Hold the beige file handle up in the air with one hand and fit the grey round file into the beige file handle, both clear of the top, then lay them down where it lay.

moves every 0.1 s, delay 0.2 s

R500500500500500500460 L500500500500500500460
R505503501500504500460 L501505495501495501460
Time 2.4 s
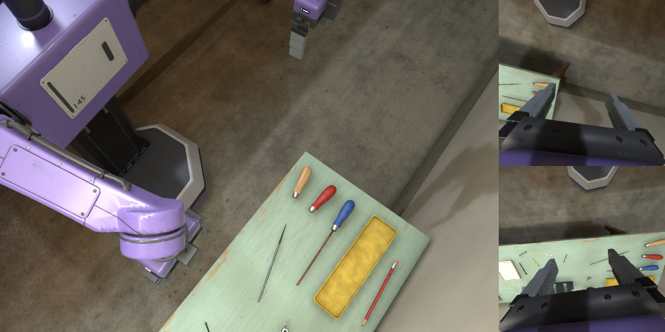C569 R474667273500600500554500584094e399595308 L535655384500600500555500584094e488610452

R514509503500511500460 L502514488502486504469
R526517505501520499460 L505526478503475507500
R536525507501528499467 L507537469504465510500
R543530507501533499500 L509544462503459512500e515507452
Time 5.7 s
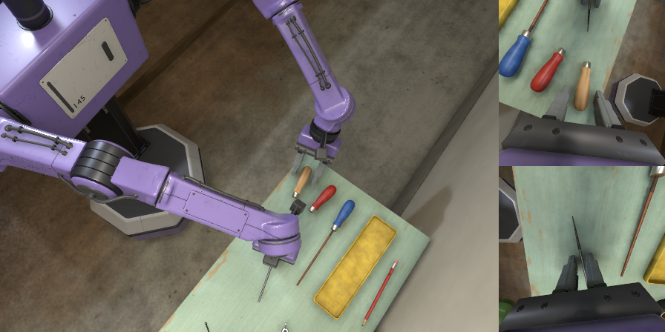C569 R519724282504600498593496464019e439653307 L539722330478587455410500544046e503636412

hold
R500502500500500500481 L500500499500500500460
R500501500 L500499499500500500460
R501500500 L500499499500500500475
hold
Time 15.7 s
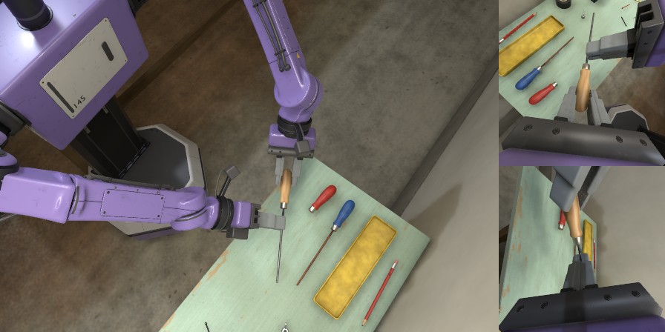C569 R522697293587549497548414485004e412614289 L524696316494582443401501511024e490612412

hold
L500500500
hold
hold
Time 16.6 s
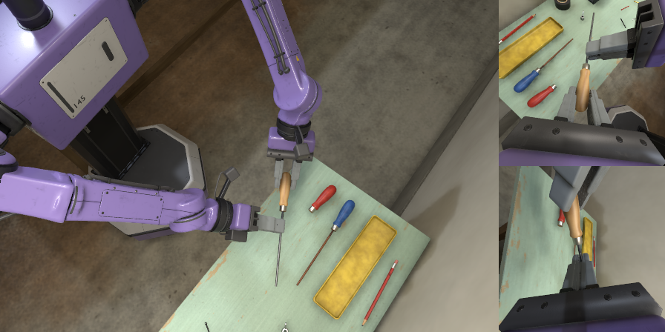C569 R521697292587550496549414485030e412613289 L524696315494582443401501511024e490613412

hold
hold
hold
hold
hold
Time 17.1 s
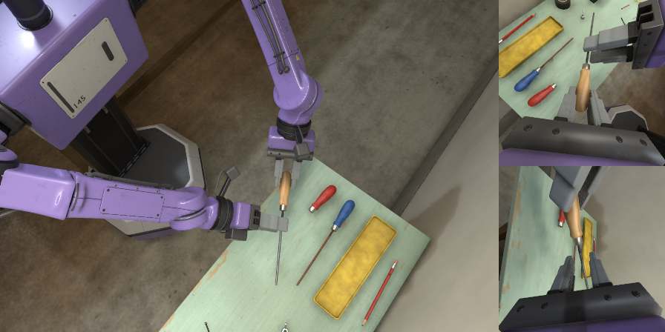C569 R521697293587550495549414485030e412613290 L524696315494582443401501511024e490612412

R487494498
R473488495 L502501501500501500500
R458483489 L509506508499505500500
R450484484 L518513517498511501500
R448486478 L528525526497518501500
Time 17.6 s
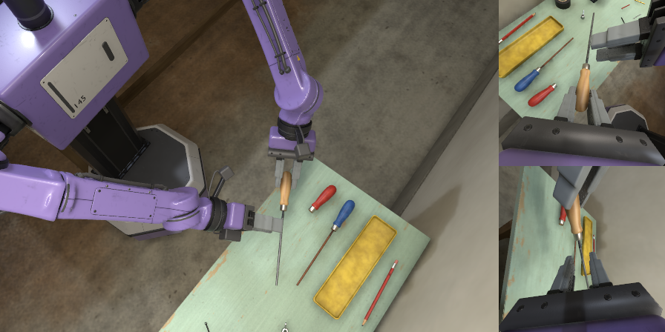C569 R515694291587550495549414485030e406610288 L525696316493582443401501513024e490613412

R449489475 L535536532496523502500
R450492471 L533545530496522502500
R450493469 L526548525496518502500
R455495471 L516544516497511501500
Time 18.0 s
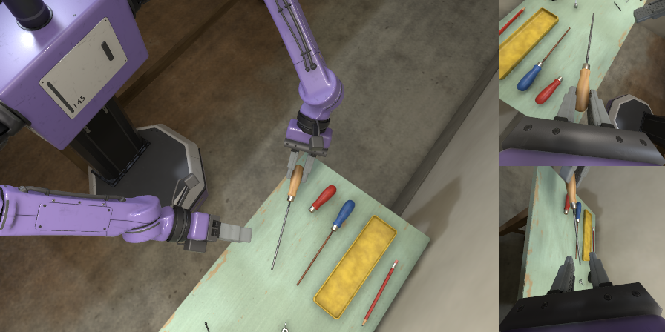C569 R496690282587550495549414485030e388606281 L536708326477579444407499537024e501627418

R463496476500500500500 L508538509
R477498485 L503527504
L502518502
L501509501
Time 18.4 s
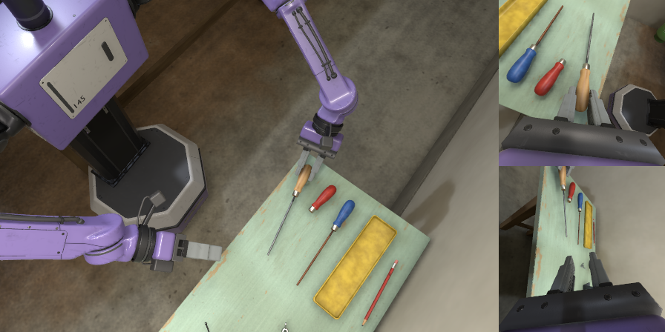C569 R485688275587549495548414486030e372609275 L539719329472578444410500544024e505639417

hold
R499500500
hold
hold
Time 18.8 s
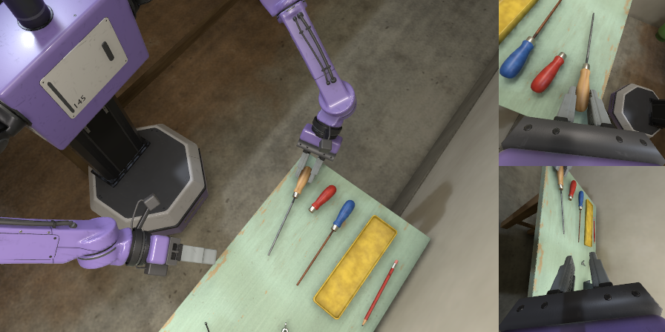C569 R485689275587550495549414486030e371609275 L539721329473578444410500544024e506640417

hold
L500500500500500500522
hold
hold
hold
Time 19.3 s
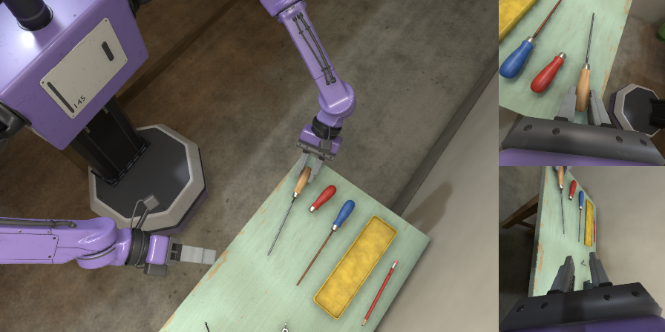C569 R484688275587550495549414486030e371609275 L539721329473578444410500544046e506640417

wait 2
L503490506
L506478513
L510461520
L511451524e496477524
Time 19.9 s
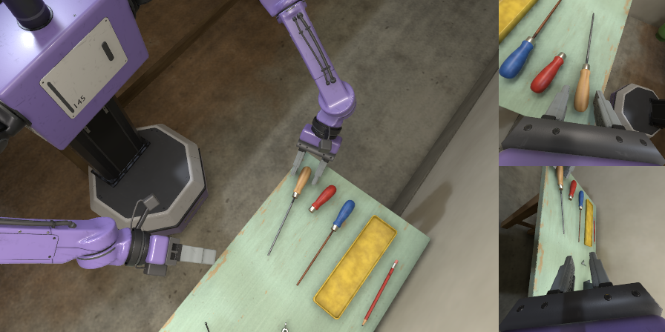C569 R484689274587550495549414486030e371609275 L539720330473578444410500544046e505639418

Re502497503 L511450522e495478522
L508457517e495483518
L505471510
hold
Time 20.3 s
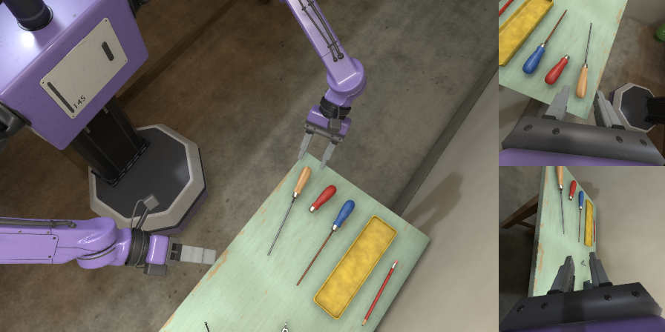C569 R484688275587550495549414485030e371608275 L543706337473578444410500543046e504631426

hold
hold
hold
hold
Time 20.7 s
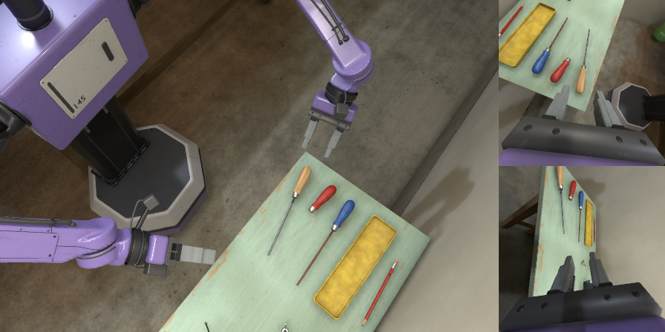C569 R484689275587550495549414485030e372608276 L544700339473578444410500544046e503630427

hold
hold
hold
hold
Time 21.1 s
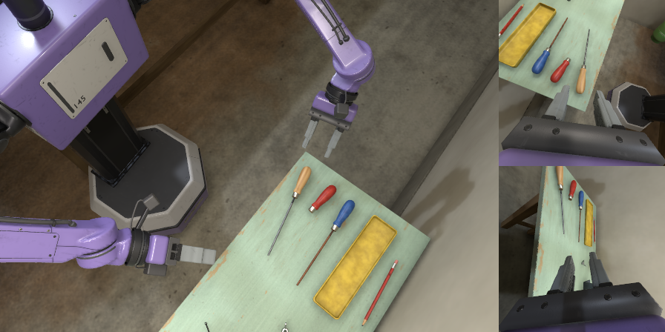C569 R484688275587550495549414486030e372608276 L544700339473578444410500544046e503630427

hold
hold
hold
hold
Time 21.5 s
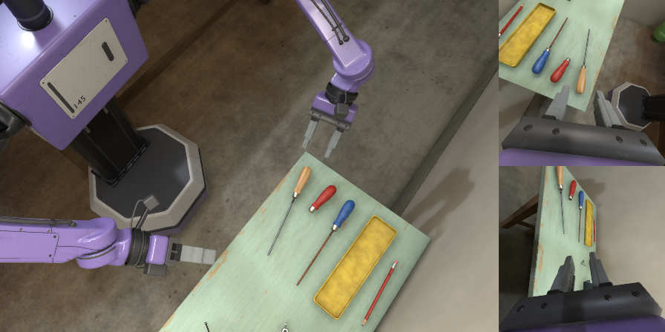C569 R484689275587550495549414486030e372608276 L544700339473578444410500544046e503630427

done
